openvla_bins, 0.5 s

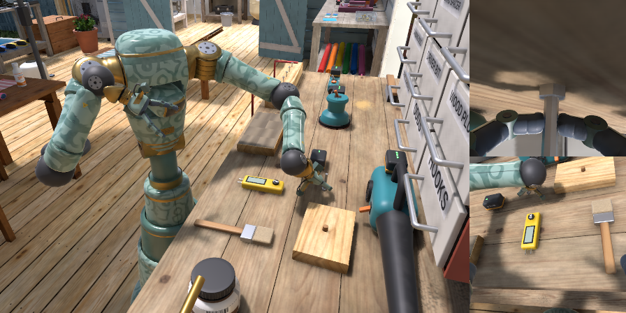R -156 -84 802, 83 47 30, -18 73 -66, 83, tips 0 -50 96, 0 49 97. L 266 84 988, 67 39 63, -45 -46 76, 4, tips 0 9 84, 0 -6 84. Camera 607, -2 -85 -52

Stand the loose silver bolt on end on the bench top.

128 128 128 128 128 128 255 128 128 128 128 128 128 128 128 128 128 128 128 36 128 134 129 128 122 130
